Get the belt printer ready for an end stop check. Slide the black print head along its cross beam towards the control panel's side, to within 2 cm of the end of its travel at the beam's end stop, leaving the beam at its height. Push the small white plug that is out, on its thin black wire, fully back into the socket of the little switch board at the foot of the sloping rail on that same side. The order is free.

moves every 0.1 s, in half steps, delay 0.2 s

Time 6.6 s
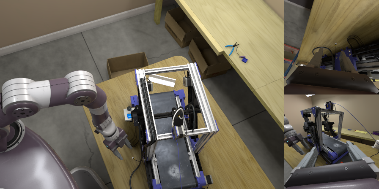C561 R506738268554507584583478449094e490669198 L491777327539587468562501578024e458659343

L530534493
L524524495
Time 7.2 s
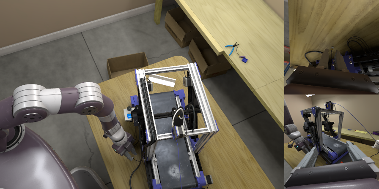C561 R506738268553507584583478449094e490669198 L498785325539587469562500578022e461667341

L497500500
hold
L501506498
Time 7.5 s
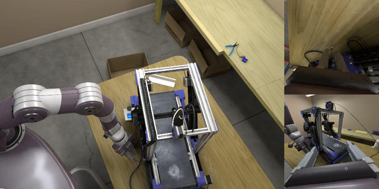C561 R506738268553507584583478449094e490669198 L498785325539587469562500579022e461668340

L504512495498500499500
L505516494
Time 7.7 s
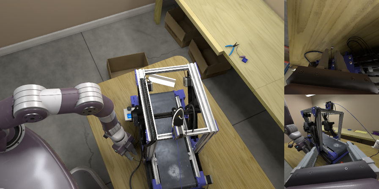C561 R506738268553507584583478449094e490669198 L498786325539587469562500579022e461668340

L508516493
L506514495
